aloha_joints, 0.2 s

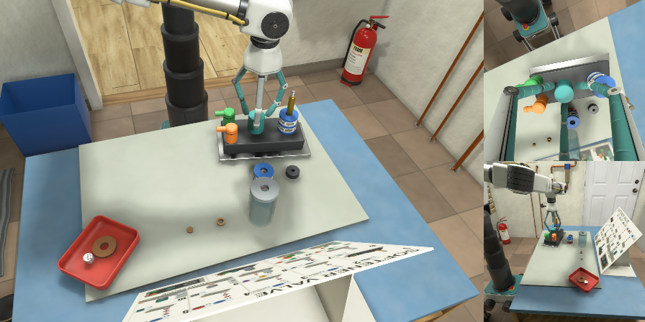R joints 82 9 -102 83 -97 76 -143, 460 104 908, 0 0 -100, 78 62 0, 48, tips 0 -30 200, 27 16 199, -27 15 199. Torso joints 462. Base. Camera 1054 -147 1484, -61 23 -76, 30 95 5
[1.439, 0.166, -1.788, 1.450, -1.685, 1.320, -2.502, 0.28, 0.000, -0.030, 0.200, 0.027, 0.016, 0.199, -0.027, 0.015, 0.199, 0.462, 0.000, 0.000, 0.000]

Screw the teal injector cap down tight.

[1.439, 0.163, -1.788, 1.444, -1.681, 1.322, -2.533, 0.28, 0.000, -0.030, 0.200, 0.027, 0.016, 0.199, -0.027, 0.015, 0.199, 0.462, 0.000, 0.000, 0.000]
